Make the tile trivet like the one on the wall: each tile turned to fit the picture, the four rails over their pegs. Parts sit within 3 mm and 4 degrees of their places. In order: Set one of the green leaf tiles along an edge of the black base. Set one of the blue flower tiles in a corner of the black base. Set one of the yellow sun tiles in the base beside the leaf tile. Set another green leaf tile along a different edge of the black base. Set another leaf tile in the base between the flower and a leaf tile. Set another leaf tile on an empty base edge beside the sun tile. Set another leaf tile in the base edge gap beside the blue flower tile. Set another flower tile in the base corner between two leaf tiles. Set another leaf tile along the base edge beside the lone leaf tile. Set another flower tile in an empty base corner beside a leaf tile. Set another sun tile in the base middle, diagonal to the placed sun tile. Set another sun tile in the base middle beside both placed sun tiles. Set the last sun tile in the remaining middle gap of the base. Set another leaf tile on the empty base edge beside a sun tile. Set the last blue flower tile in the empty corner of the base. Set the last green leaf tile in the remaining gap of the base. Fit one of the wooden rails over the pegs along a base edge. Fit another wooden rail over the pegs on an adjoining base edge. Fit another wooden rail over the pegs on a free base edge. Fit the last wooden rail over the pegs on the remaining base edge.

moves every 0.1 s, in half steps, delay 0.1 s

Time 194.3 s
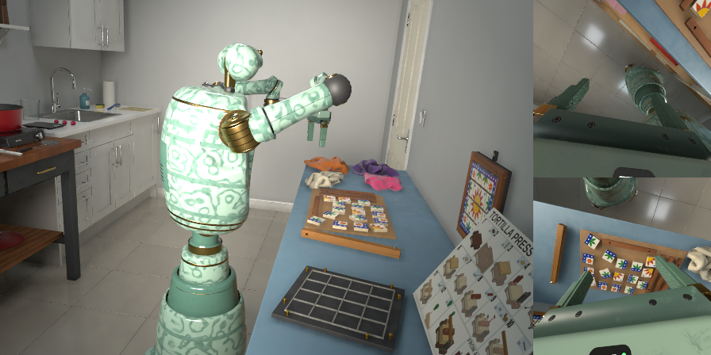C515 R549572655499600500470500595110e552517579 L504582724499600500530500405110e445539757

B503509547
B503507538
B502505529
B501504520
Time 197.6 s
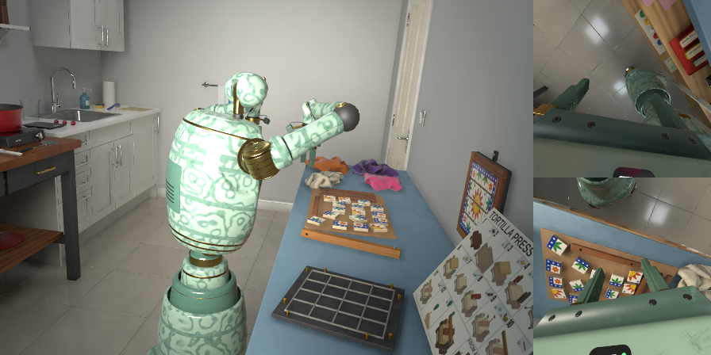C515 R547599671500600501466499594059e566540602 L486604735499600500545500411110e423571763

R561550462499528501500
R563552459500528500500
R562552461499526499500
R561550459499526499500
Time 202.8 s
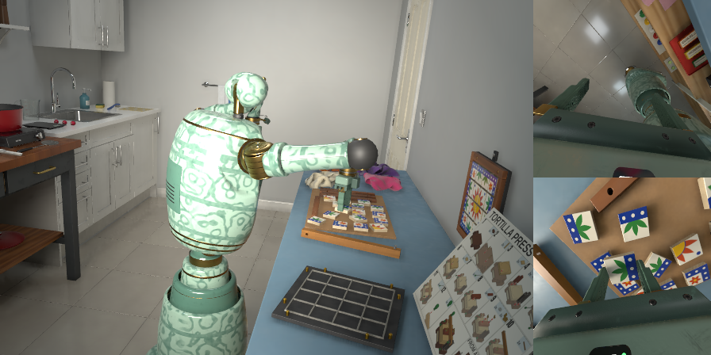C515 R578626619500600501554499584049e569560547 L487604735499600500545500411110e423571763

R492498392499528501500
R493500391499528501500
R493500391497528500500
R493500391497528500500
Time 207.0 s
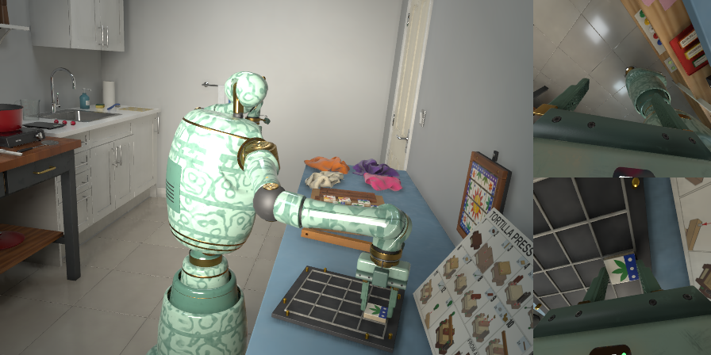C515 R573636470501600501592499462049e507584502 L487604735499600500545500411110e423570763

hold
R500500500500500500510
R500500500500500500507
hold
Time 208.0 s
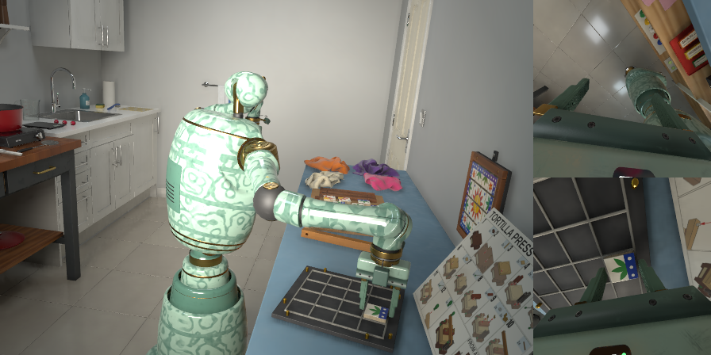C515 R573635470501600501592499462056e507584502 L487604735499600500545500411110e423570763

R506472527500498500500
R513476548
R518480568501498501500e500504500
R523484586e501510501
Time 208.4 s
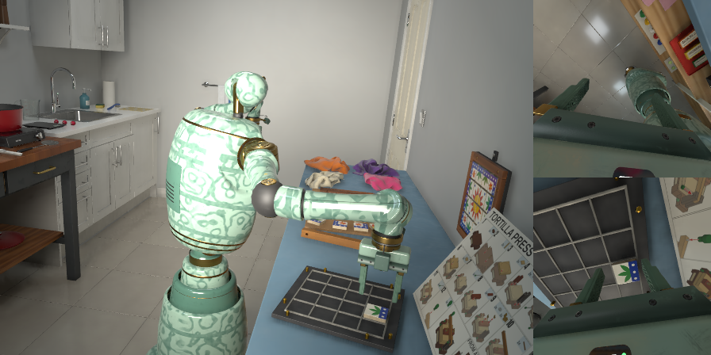C515 R575629478501600501593499463066e506581502 L487604735499600500545500411110e423570763

R525488597501498499500e504510502
R527494604501496499500e513508502
R527498607e521506502
R528498606500498500500e530506502
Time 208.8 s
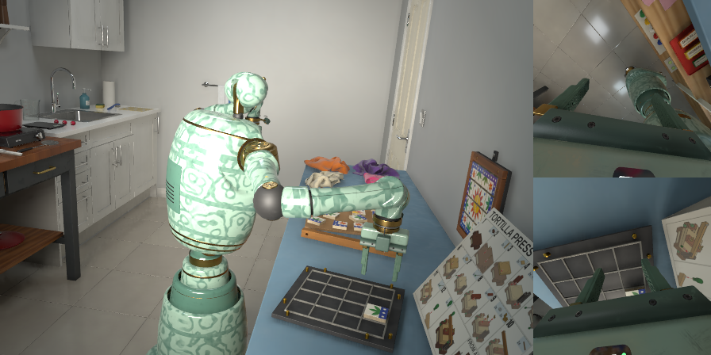C515 R581627502501600501594499465066e509584502 L487604735499600500545500411110e423571763

R527500604500498500500
R528500606503496500500
R528500606
R528500606503498500500
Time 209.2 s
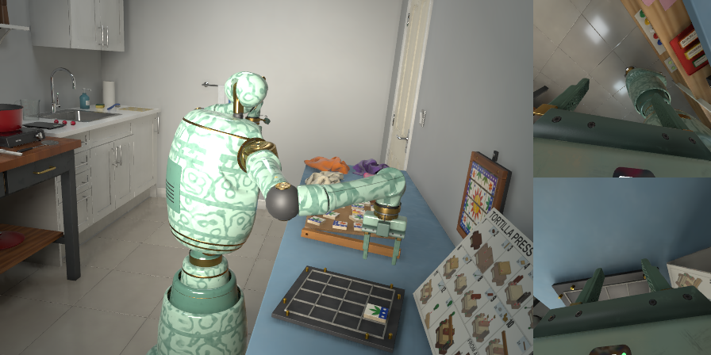C515 R587627525501600500594500467066e518583504 L487604735499600500545500411110e423571763

R528500606501498499500
R527498604501496499500
R528498606
R528500606501498501500
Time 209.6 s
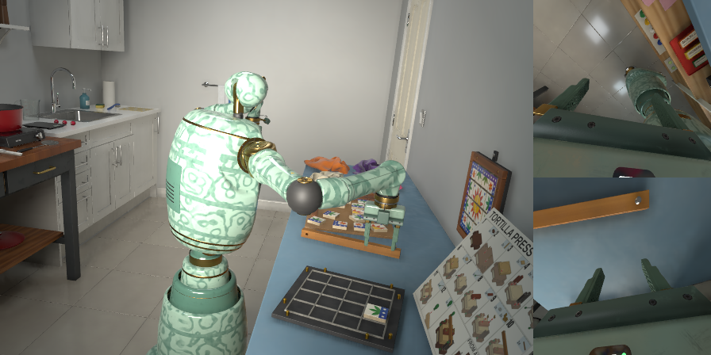C515 R592627545501600500595499469066e528580506 L487604735499600500545500411110e423571763

R528500606501498501500
R528500603501496499500
R528500603e573468552
R529500604501498499500e573466560
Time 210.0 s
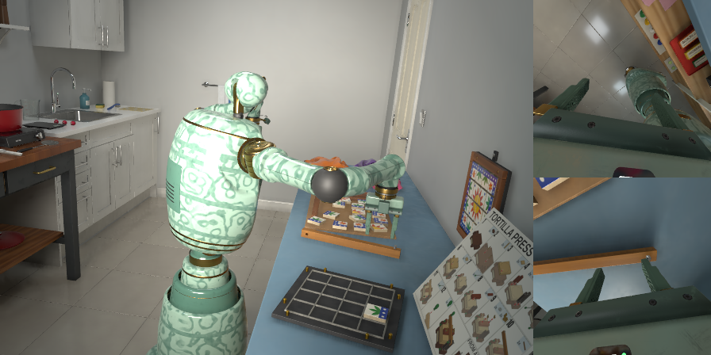C515 R598627568500600500596500471066e544574515 L487604735499600500545500411110e423571763

R529498604501498499500e570468566
R529498604
R529498604503498500500
R527498604503496500500
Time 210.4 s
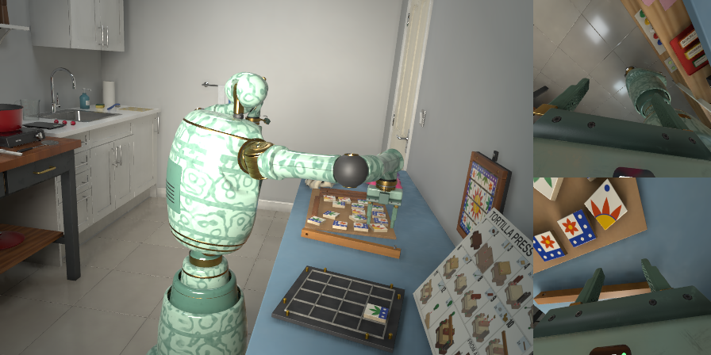C515 R604627591500600500596500472066e560567530 L487604735499600500545500410110e424571763

R527500604500496500500
R531500606
R531500606501498499500
R529502604501496499500
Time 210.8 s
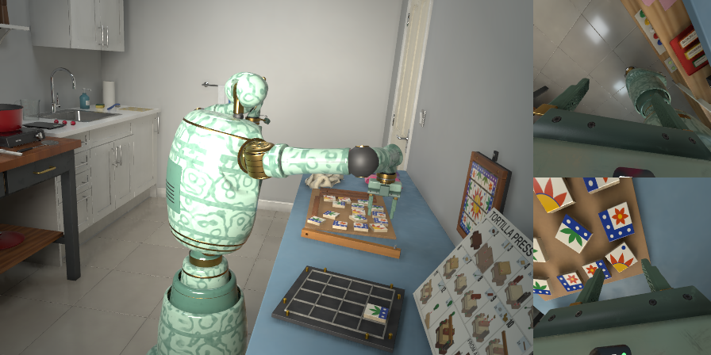C515 R610627614499600500597501474066e572565549 L487604735499600500545500411110e424571763

R528506603
R526510594501498499500
R523510580501498499500
R519508564501498499500
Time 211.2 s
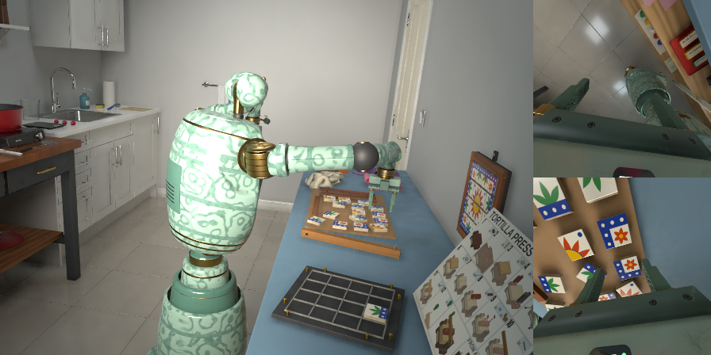C515 R615629635499600500597501476066e577566571 L487604735499600500545500411110e424571763

R514508550501498499500
R510508534
R507504519500498497500
R503502509
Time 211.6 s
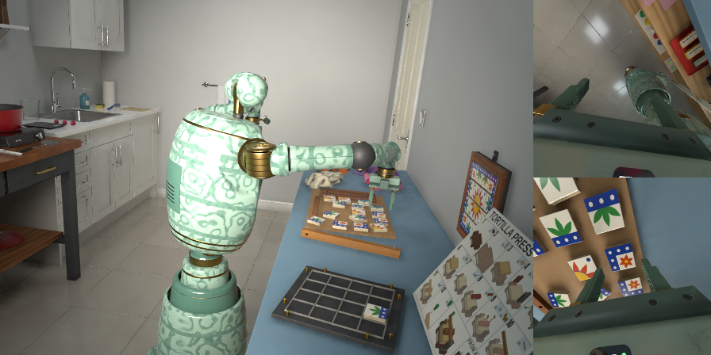C515 R618631645499600500597501477066e578568584 L487604735499600500545500411110e424571763

hold
hold
hold
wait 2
R500510503500498500500
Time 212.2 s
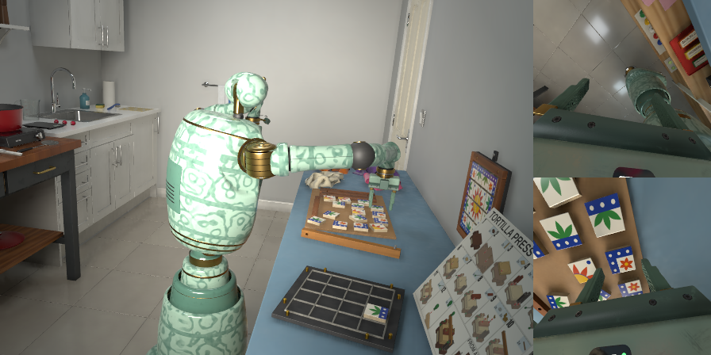C515 R618631646500600500598500478066e578568585 L487604735499600500545500411110e424571763

R498524504
R498528504
R499526501
R499518499
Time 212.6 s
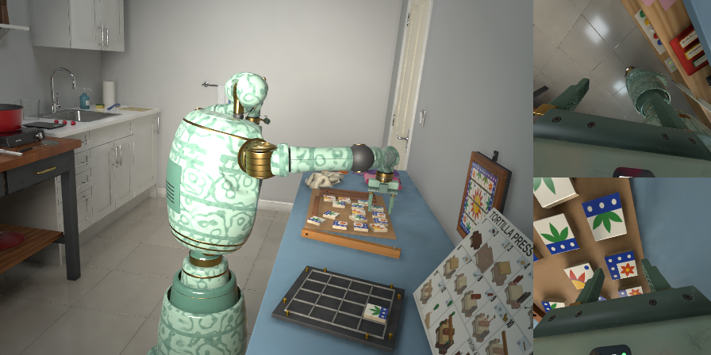C515 R618636647500600500598500479066e578570586 L487604735499600500545500411110e424571763

R499510499
hold
R500500500
R500498500501498501477
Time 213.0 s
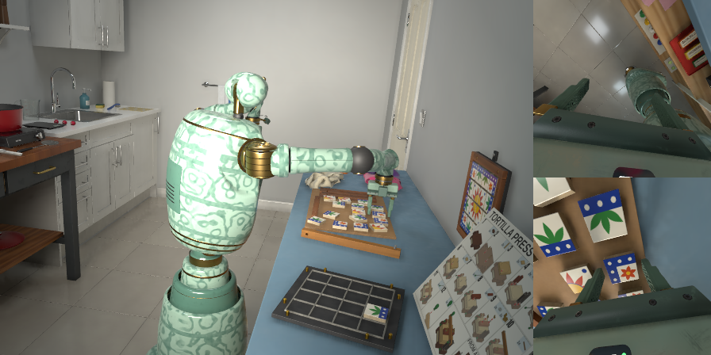C515 R618638646500600500598500479066e578572586 L487604735499600500545500411110e424571763

hold
R499500499500500500500
hold
hold
hold
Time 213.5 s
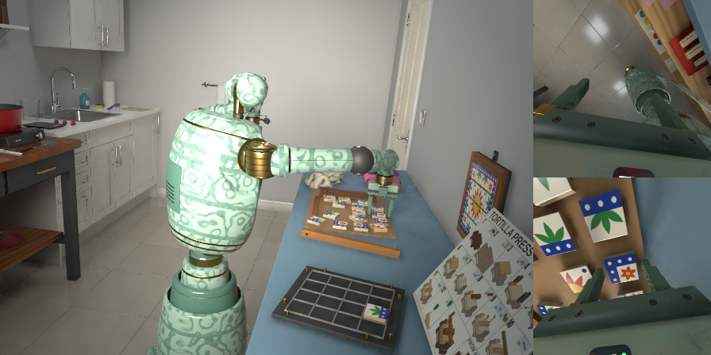C515 R618638646499600501598501479063e578572586 L487604735499600500545500411110e424571763

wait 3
R500498500500500500490
hold
hold
R499486499
R499474496501502499500
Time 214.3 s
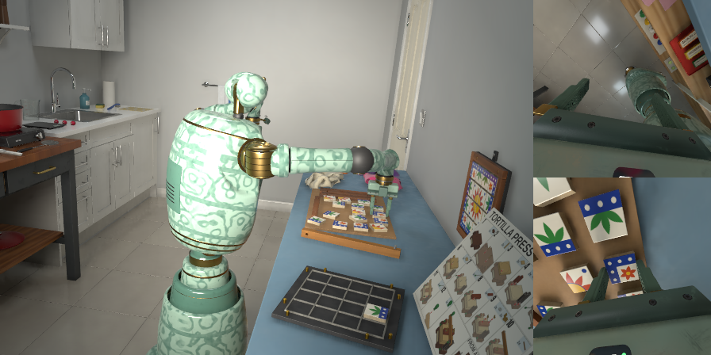C515 R618638646499600500598501479049e578571586 L487604735499600500545500411110e424571763

R496466487500508500500
R492464474500514500500
R487468452500522500500
R482472432500528500500
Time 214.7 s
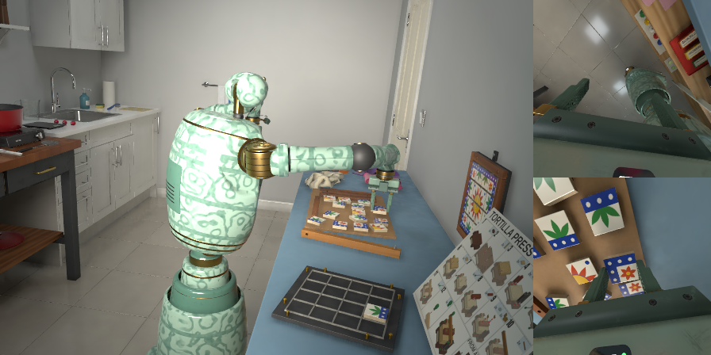C515 R617632644500600501597500474049e578568582 L487604735499600500545500411110e424571763

R478480413500530500500
R476486402499530501500
R475492397500530503500
R473496396500530503500
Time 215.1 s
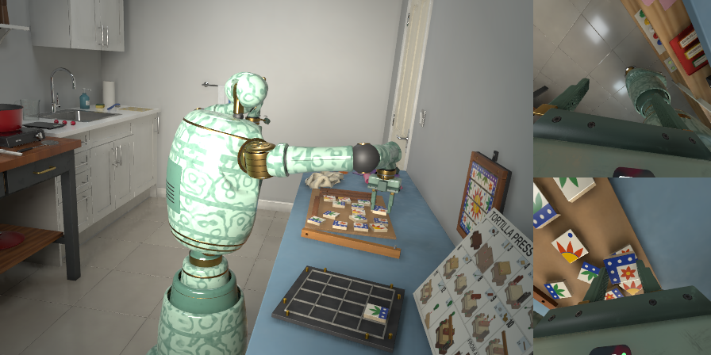C515 R613627623500600501587500451049e574565557 L487604735499600500545500411110e423571763

R473498396499532501500
R473500399500532500500
R475500397500530500500
R473500396499530501500
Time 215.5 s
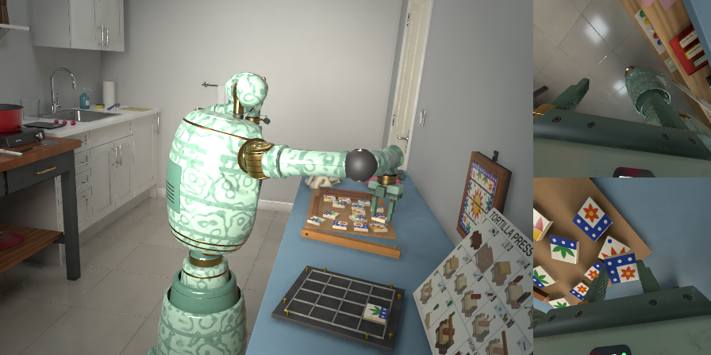C515 R607627600501600501573500432049e565567537 L487604735499600500545500411110e423571763

R473500396499532501500
R475500397499532501500
R475500397499530501500
R476500396499530501500
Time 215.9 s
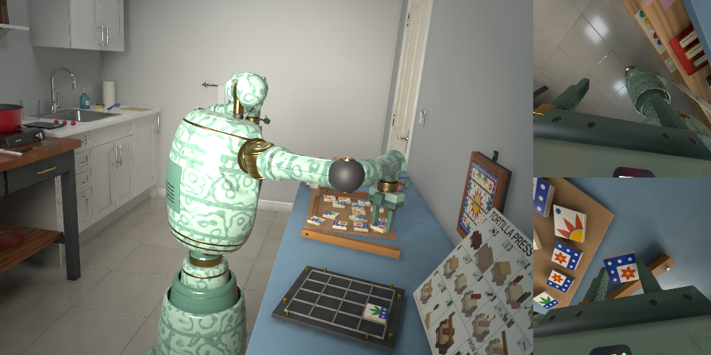C515 R603627580501600501557501418049e555570524 L487604735499600500545500411110e423571763

R476498396499532501500
R475500397500532500500
R475500397500530500500
R475500395499530501500
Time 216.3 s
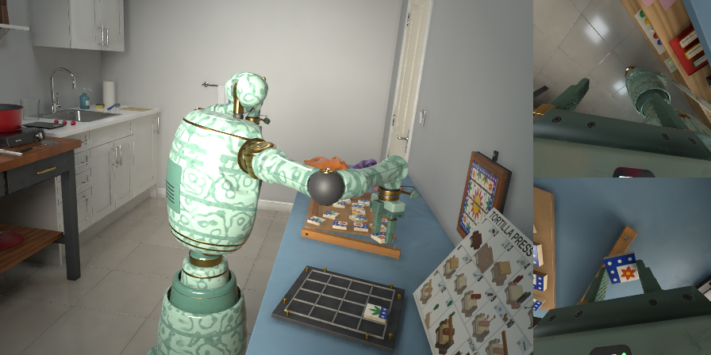C515 R597627555501600502533501406049e536578510 L487604735499600500545500411110e423571763

R476500396499530501500
R476500396499532501500
R475500395499532501500e445520486
R475500395499532501500e449520487
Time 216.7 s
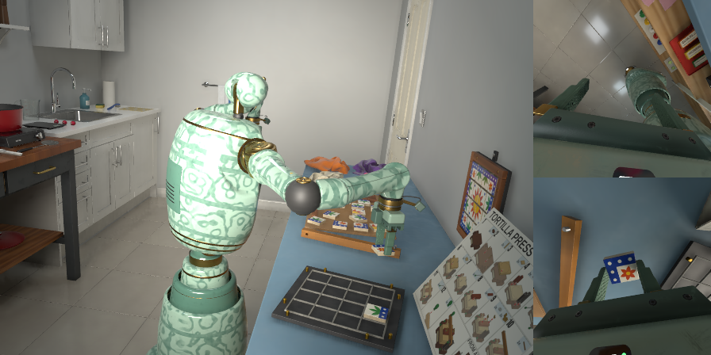C515 R592627532500600502510501401049e523582505 L487604735499600500545500411110e423571763

R475504397499530501500e455516490
R476508396499530501500
R479512405499532501500
R480514417499532501500
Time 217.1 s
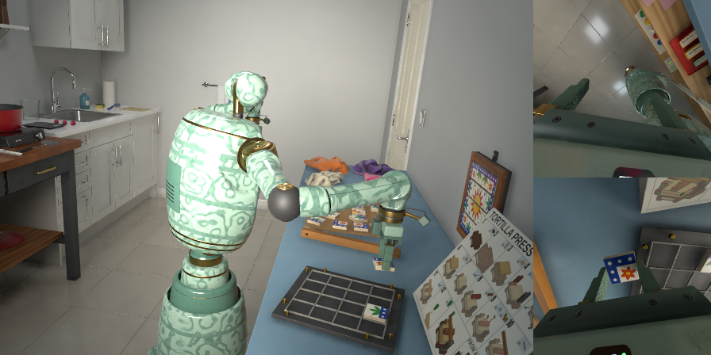C515 R587628513500600502490502401049e516584503 L487604735499600500545500411110e423570763

R483514436499530499500
R489512450499528499500
R493508466499520501500
R495506480499512501500
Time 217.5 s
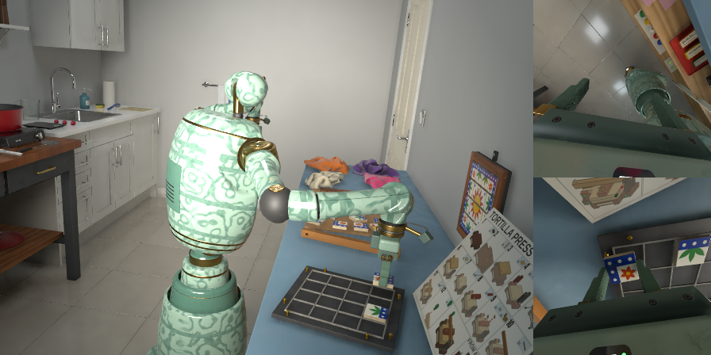C515 R584631497501600502465502406049e511585503 L486604735499600500545500411110e423570763

hold
hold
R500498500
hold
hold
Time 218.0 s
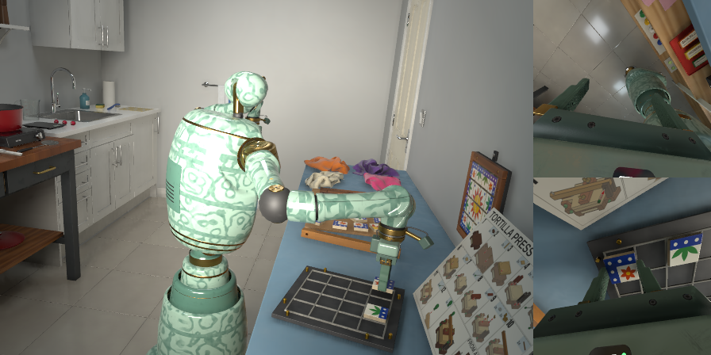C515 R583632495500600501462501407049e511585503 L487604735499600500545500411110e423570763

R500506500
R500514500e497514503
R500516500500500497500
R500516500
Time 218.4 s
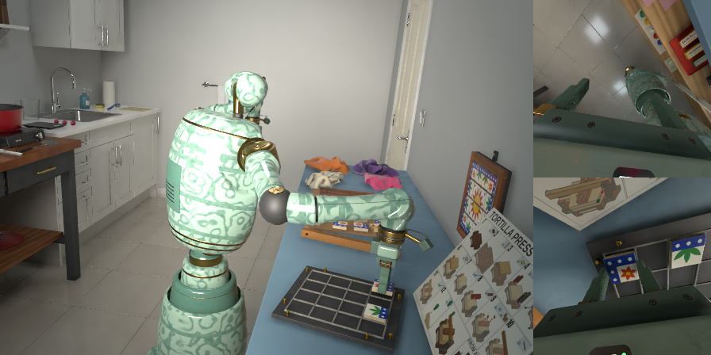C515 R583634495500600501462501407049e511586503 L487604735499600500545500411110e423570763

R497512500
R497508500
hold
R500500500
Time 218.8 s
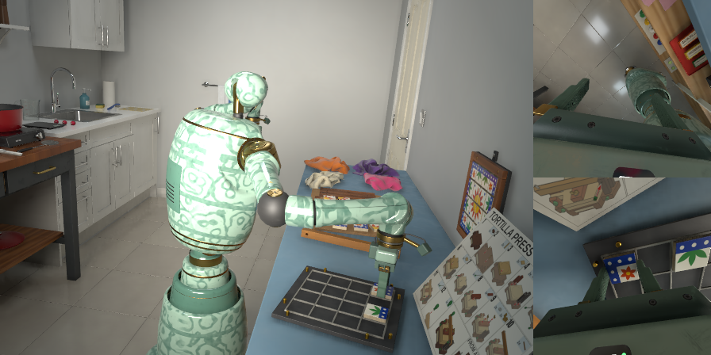C515 R583637495501600501462501407049e510588503 L487604735499600500545500411110e423570763

hold
hold
R500500500500500500510
R500500500500500500507
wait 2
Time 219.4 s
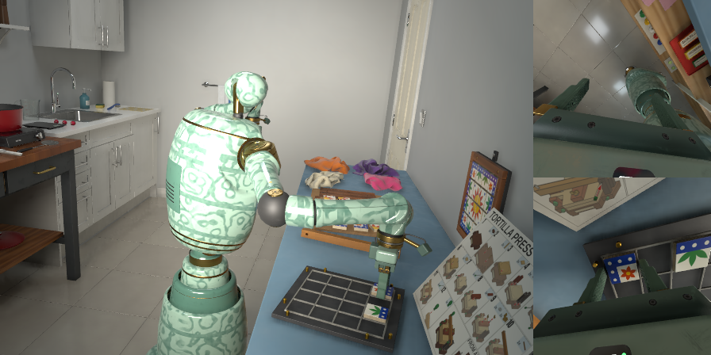C515 R583637495501600501462501407056e511588503 L487604735499600500545500411110e423570763

hold
hold
R500486500
R499474501500500500510
R500470511499494501500
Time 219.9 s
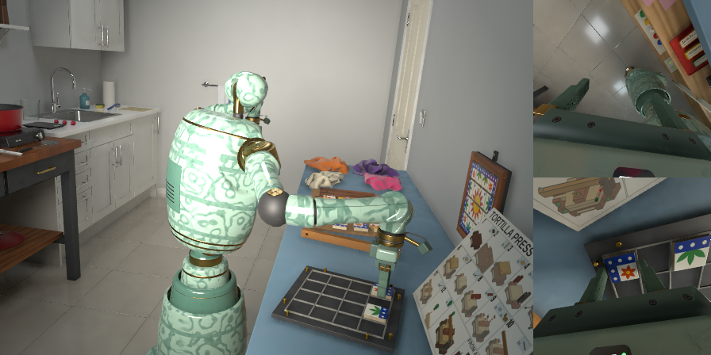C515 R583635495501600501462501407056e511588503 L487604735499600500545500411110e423571763

R502470526500486500500
R506474550500478500500
R508480570500472500500e510496502
R509484588500468500500e517500503
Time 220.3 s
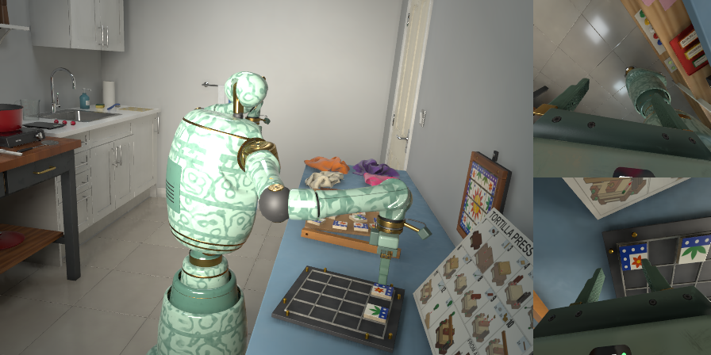C515 R584629503501600500474501403066e511585502 L487604735499600500545500411110e423570763

R511488599500468500500e525496504
R510494604501470501500e532492505
R511498605501468501500e538494508
R511498605503468500500e542494510
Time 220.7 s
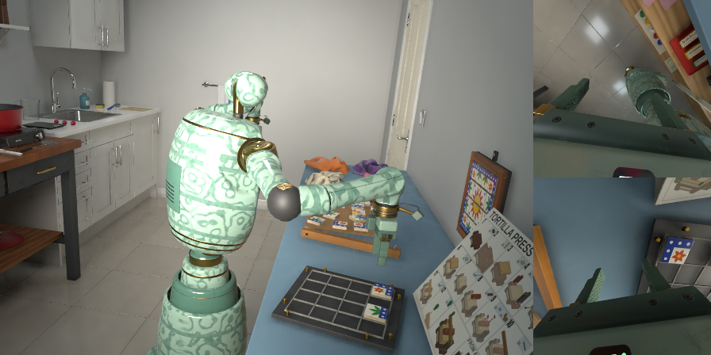C515 R586627525501600500498500400066e516584503 L487604735499600500545500411110e423571763

R510498606503468500500e552488514
R510500606500468500500
R512500606500468500500
R512500606503468500500
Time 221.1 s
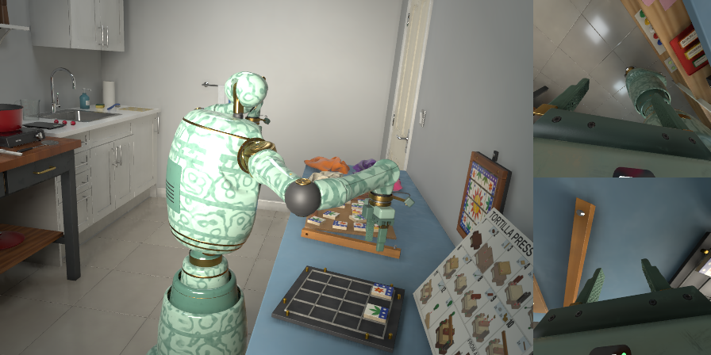C515 R589627551500600499525499403066e531580508 L487604735499600500545500411110e423571763

R511500605503470500500
R510498606503470500500
R511498608501468501500
R512500606500468500500
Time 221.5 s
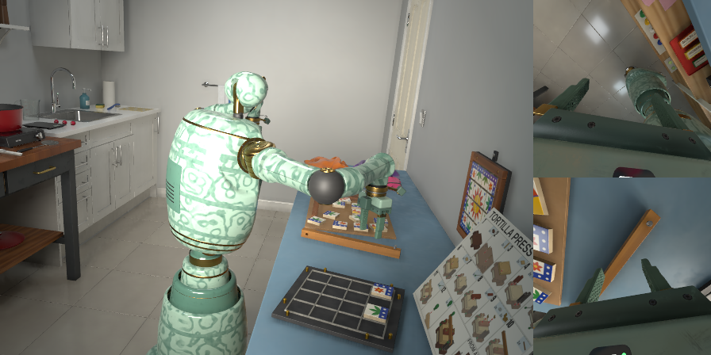C515 R591627574500600500547500412066e547573516 L487604735499600500545500411110e423571763

R512500606501468499500e570466560
R511500605503468500500
R513498604503470500500
R512500606503468500500
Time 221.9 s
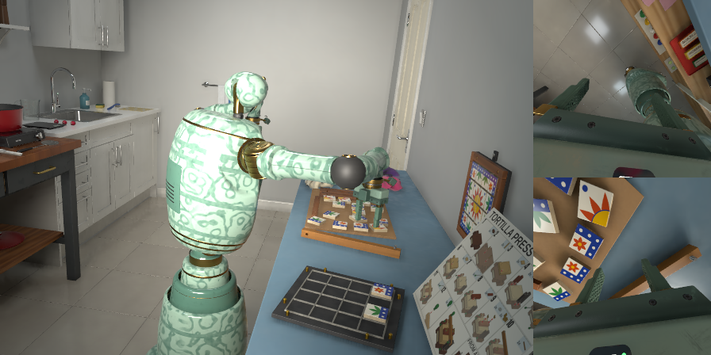C515 R593627594500600500565500424066e558568527 L487604735499600500545500411110e424571763

R512498606501468499500
R512498606501468499500
R512500606501468499500
R514504605501470499500
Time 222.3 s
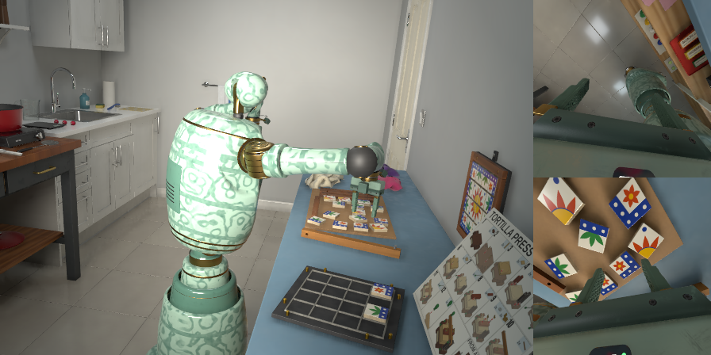C515 R595627618500600500581500442066e570564547 L487604735499600500545500411110e424571763

R513506604501470501500
R511508594501468501500
R509510582501468499500
R509510565503470497500
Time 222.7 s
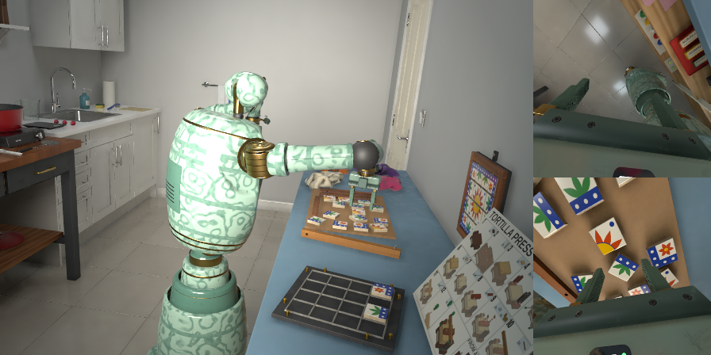C515 R598629639499600500593501463066e577564568 L487604735499600500545500411110e423571763

R507508551501472499500
R505506534501478499500
R502504520501486499500
R501502507
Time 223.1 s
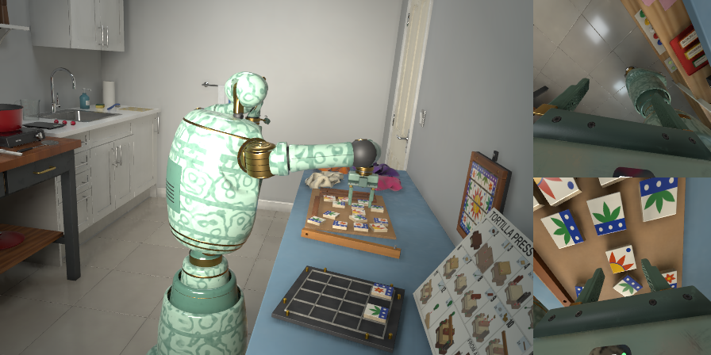C515 R599631649500600500598500482066e578565580 L487604735499600500545500411110e423571763

R501500501
hold
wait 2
R499512499
R500524500
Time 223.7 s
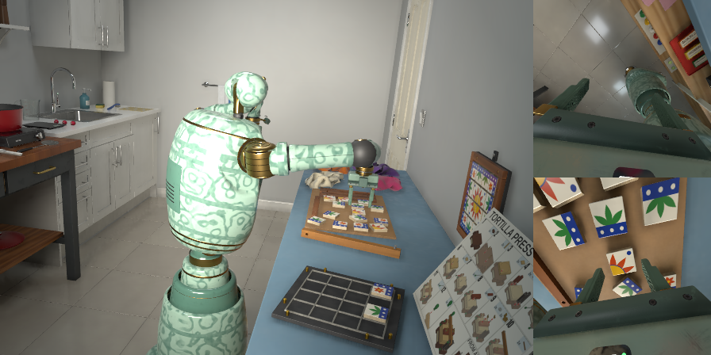C515 R599631649500600501598500482066e578565580 L487604735499600500545500411110e423571763

R500528500
R499526499
R499518499501500501500
R500510500
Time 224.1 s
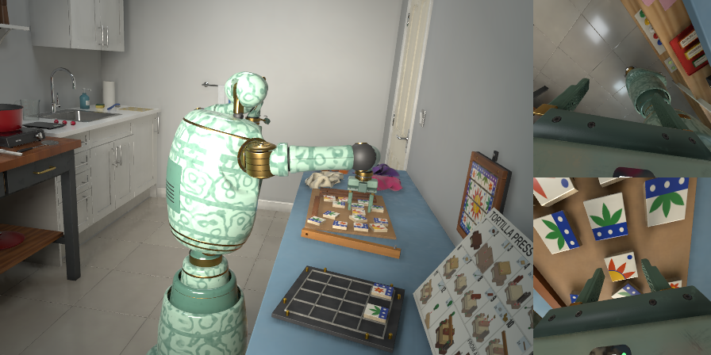C515 R599637650500600501598500482066e578568580 L487604735499600500545500411110e423571763

hold
R499500499
R499498499500500500477
hold
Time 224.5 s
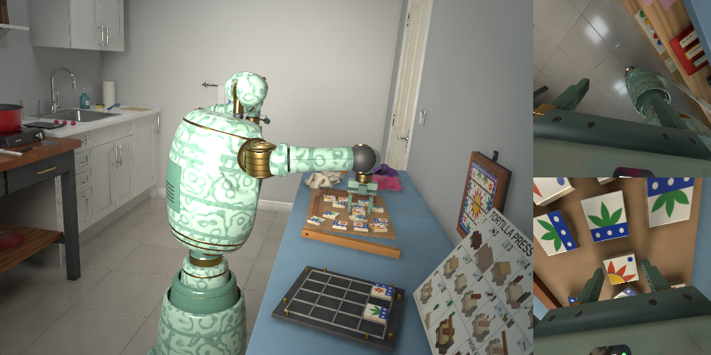C515 R599638649499600501598501482063e578569580 L487604735499600500545500411110e423571763

R500500500
hold
hold
R499500499500500500490
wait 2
R500488500
R500474497500502500500
R496464487500506500500
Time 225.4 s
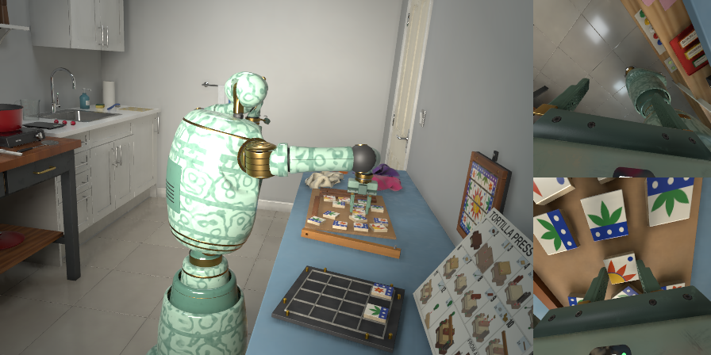C515 R599637649499600501598501482049e578569580 L487604735499600500545500411110e423571763

R492464474500512500500
R487468452500520500500
R484472430500526500500
R480480412500528500500
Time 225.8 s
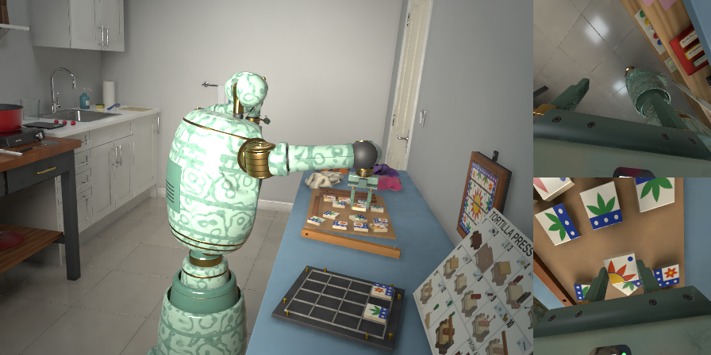C515 R598630644500600501596501473049e577565573 L487604735499600500545500411110e423571763

R476486402499528501500
R473492396499528501500
R475496395499528501500
R475498395499528501500
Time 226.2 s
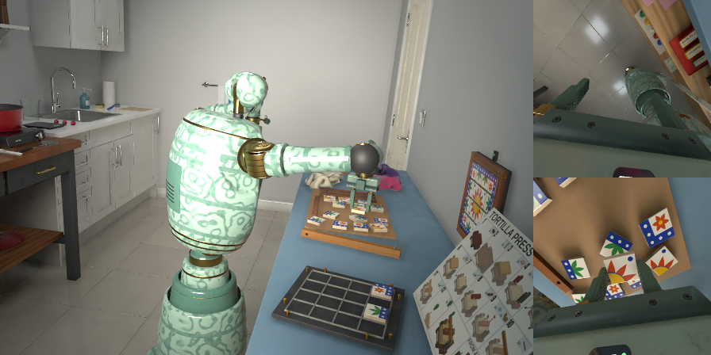C515 R592627620500600502587501451049e571565547 L487604735499600500545500411110e423571763

R475500395499528501500
R473500396499528501500
R475500397500528500500
R475500395499528501500
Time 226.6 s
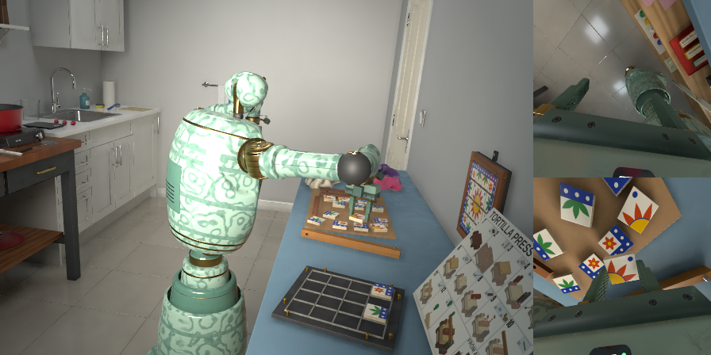C515 R587627597500600502575501434049e557569527 L487604735499600500545500411110e423571763

R476500396499528501500
R476500396497528500500
R476498396497528500500
R475500395499528501500
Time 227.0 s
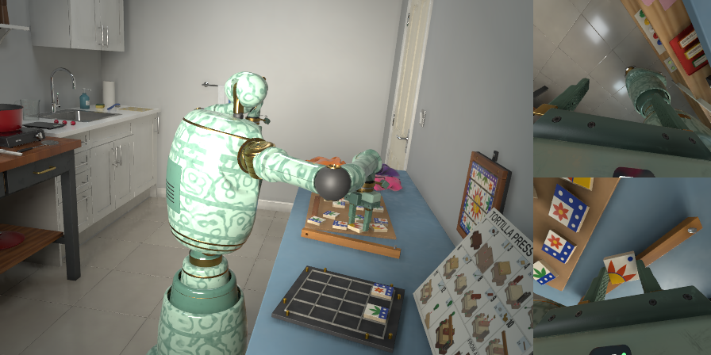C515 R583627577500600502561501421049e544574515 L487604735499600500545500411110e423571763

R476500396499526501500e411540461
R476500396497526500500e413540469
R476500396497528500500e413536475
R475500395499530501500
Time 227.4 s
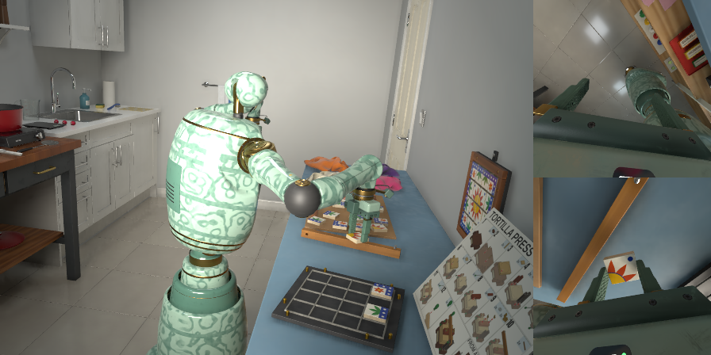C515 R577627552501600501542501409049e520585504 L487604735499600500545500411110e423570763

R475500395499528501500
R476500393497528500500
R476500393497528500500e435504495
R476498393499528501500e443504498
